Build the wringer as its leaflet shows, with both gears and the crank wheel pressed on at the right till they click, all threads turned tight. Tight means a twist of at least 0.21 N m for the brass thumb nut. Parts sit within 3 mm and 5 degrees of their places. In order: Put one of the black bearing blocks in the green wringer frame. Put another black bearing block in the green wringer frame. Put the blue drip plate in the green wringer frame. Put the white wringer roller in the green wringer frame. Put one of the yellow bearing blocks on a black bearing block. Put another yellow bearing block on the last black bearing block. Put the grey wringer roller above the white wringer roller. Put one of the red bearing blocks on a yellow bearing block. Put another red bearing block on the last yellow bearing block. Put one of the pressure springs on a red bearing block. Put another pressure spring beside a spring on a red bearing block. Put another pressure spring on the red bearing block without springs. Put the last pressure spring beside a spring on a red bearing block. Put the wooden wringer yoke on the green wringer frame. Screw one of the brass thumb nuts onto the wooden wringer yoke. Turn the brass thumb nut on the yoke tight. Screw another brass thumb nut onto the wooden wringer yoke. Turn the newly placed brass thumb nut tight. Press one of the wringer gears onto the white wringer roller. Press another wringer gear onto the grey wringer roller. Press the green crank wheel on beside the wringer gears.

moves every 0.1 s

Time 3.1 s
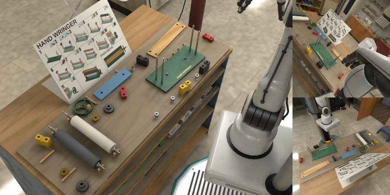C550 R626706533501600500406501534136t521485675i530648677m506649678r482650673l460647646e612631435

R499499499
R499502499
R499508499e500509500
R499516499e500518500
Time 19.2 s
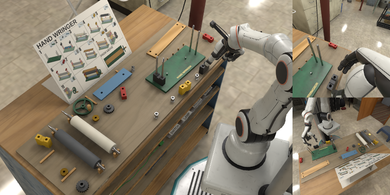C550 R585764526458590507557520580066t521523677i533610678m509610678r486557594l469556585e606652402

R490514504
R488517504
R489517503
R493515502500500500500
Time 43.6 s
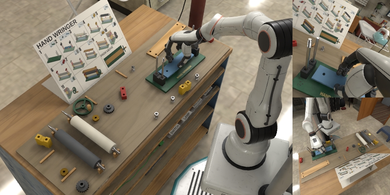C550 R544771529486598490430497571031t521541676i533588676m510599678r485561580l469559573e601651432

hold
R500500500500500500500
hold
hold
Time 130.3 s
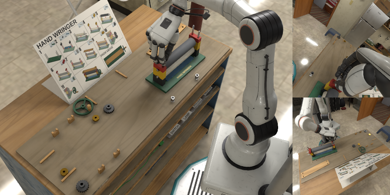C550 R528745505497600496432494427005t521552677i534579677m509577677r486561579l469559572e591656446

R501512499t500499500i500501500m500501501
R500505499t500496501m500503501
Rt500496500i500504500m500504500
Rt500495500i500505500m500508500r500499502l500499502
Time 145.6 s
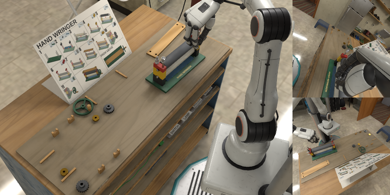C550 R566741532496600497416495447004t521553676i534578678m509579678r486561579l469560572e601658455

R509479543
R509483540
R507489533501500500500
R504501520
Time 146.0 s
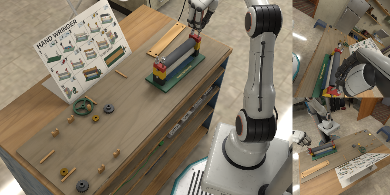C550 R570734549496600496416494446004t521553676i534578678m509579678r486561579l469560572e602667471

R502510509501500500500
R500509502
R500503499
hold
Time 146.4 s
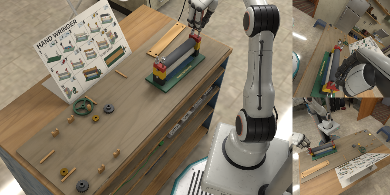C550 R571737552496600496416494446004t521553676i534578678m509579678r486561579l469560572e602669473

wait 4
R500499498
hold
hold
hold
R501502499
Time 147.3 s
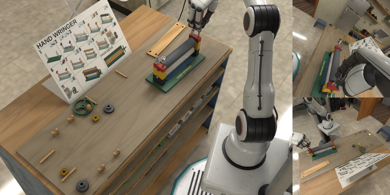C550 R571737551496600497416495446004t521553676i534578678m509579678r486561579l469560572e602669473

R502505500
R501506500
R500506499
hold
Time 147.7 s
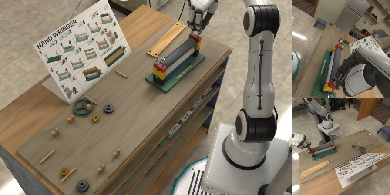C550 R571740552496600497416495446004t521553676i534578678m509579678r486561579l469560572e602669473

hold
hold
R500506499
R500513499
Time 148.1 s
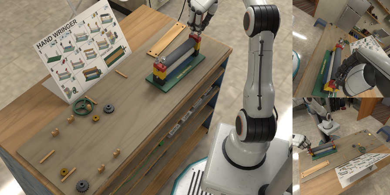C550 R571741552496600497416495446004t521553676i534578678m509579678r486561579l469560572e602669473

R500515499
R499511498t500509498i499495499m500496498
R500508498t500503499i500498499m500498499
R500505499t500500499i500501500m500501500
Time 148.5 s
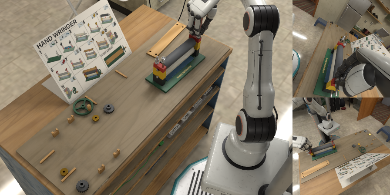C550 R571747552496600497416495446006t520552677i534578678m509579678r486561579l469560572e602670474

R500503499t500499500i500502500m500502500
Rt500499500i500502500m500502500
R500499499t500498500i500503500m500503500
Rt501495500i500507500m500507500r500499502l500499502
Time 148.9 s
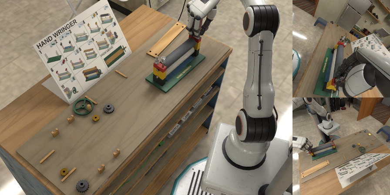C550 R571748552496600497416495446011t520550676i534582678m509582678r486561579l469560572e602670474

Rl500500504
Rt501498500i500504500m500504500r500497508l501498505
R500497499r500498505l502497508
R500487499r500496506l501498505
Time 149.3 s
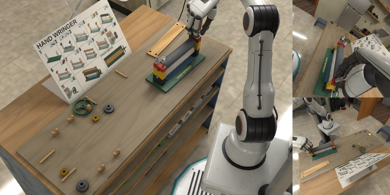C550 R571747552496600497416495446019t521546676i534587678m509587678r486558586l469556580e602670474

R498476500500502499500t500497501i500502500m500502500r500497505l500500504
R493476505500507499500t500492501i500508500m500508500l500500503
R487484511500513499500t500487500i500513500m500513500r500500503
R485497515499516499500t500488500i500512500m500512500r500501502
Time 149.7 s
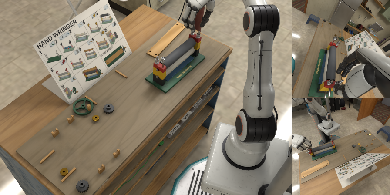C550 R568739554497600497410496456034t521539677i534594678m509595678r486555591l469556583e601669473

R484507515500517500500r500501502l501499501
R483513516501518500500r500501502l501499501
R483513515501518500500
R483514515501518500500
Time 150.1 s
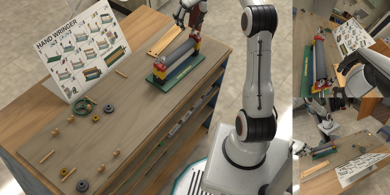C550 R560744563497600495401497484048t521532677i534601678m509602678r486557593l470555584e600669474

R483514515502518500500
R483515515502518500500
R483515516502518500500
R483515516501518500500
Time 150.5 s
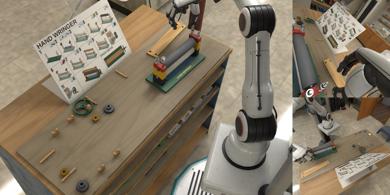C550 R553751570498600496401498511048t521532677i534601678m509602678r486557593l470555584e598669473

R483515515501518500500
R483515515502518500500
R483514515502518500500
R483514516502518500500
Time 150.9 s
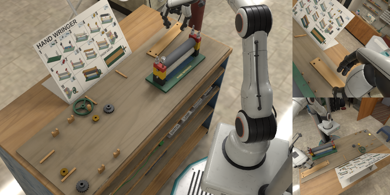C550 R545758578497600495407499538048t521532677i534601678m509602678r486557593l470555584e596670473

R483515515502518499500
R485514514502517499500
R487510511502513500500
R493506506502508500500
